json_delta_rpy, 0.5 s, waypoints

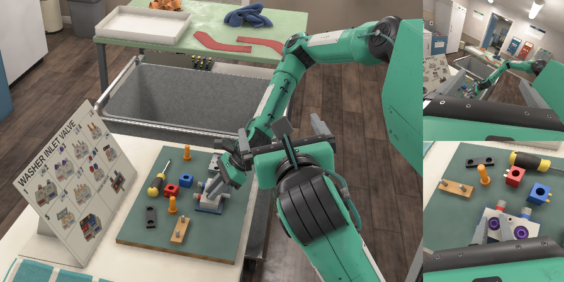R 511 -338 64, 62 3 -78, 5 -100 0, 23. L 518 124 595, -14 -99 -7, -97 12 21, 110. Base. Camera 786 742 1028, -20 -80 -57, -98 22 4

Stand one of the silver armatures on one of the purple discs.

{"right": {"position": {"x": 32.5, "y": 24.5, "z": 31.3}, "rotation": {"roll": 0.1, "pitch": 0.0, "yaw": -1.5}}, "left": {"position": {"x": -0.2, "y": -0.4, "z": 0.1}, "rotation": {"roll": 0.0, "pitch": -0.1, "yaw": 0.0}}, "base": {"forward": 0.0, "left": -0.1, "turn_left": 0.0}}
